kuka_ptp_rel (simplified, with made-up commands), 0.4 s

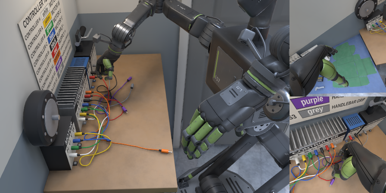R joints 118 63 -118 115 -104 73 -54, 490 -281 988, 18 46 -87, 45 -83 -34, 16, tips 17 25 106, 17 69 108, 6 43 74, -10 41 63, -21 39 59. L joints 23 120 19 117 117 -79 33, 329 334 1232, 0 0 -100, -100 0 0, 96, tips 15 12 123, 21 -106 124, 4 -106 125, -13 -107 122, -28 -104 102. Torso joints 396. Base. Camera 548 653 1634, -19 -76 -63, -97 26 -2

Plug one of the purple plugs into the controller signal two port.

R: PTP_REL {A1 -1.02, A2 5.10, A3 0.00, A4 8.76, A5 -5.48, A6 -10.28, A7 -21.63}
R: GRIP(16.1)
R: SET_ring({ring_x 0.0, ring_y -0.1, ring_z 1.2})
L: PTP_REL {A1 0.06, A2 -0.08, A3 -0.09, A4 0.09, A5 -0.08, A6 0.02, A7 0.04}
